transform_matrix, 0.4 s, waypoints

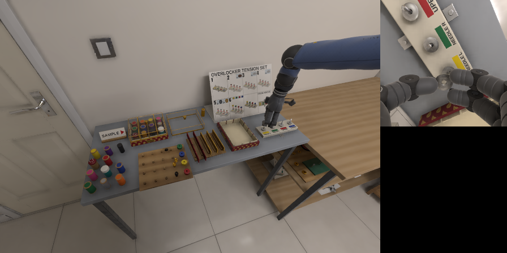R 815 -372 72, 0 1 -100, -97 23 0, 13, tips 0 -19 159, 15 17 160, -15 16 160. Base. Head 4 43. Camera 139 0 654, 72 6 -69, 7 -100 0
matrix: -0.228 -0.974 0.003 0.815 -0.974 0.228 0.010 -0.372 -0.010 -0.001 -1.000 0.072; gripper: 0.013; thumb: 0.000 -0.019 0.159; index: 0.015 0.017 0.160; middle: -0.015 0.016 0.160
base: 0.000 0.000 0.000
head: 0.073 0.755

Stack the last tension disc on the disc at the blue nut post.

matrix: -0.350 -0.937 0.004 0.864 -0.937 0.350 0.001 -0.508 -0.003 -0.003 -1.000 0.072; gripper: 0.000; thumb: 0.000 -0.016 0.158; index: 0.015 0.015 0.159; middle: -0.015 0.013 0.158
head: 0.072 0.754
